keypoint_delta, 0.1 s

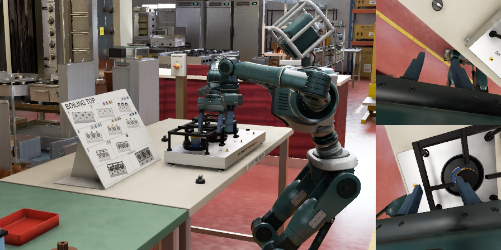R 85 404 2076, -12 95 -28, -92 0 40, 67. L 142 350 1838, 1 100 0, -4 0 100, 53. Base. Camera 1362, 0 18 98, 100 0 0

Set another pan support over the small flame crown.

R500500500504501499496500502 L500500500 B500500500
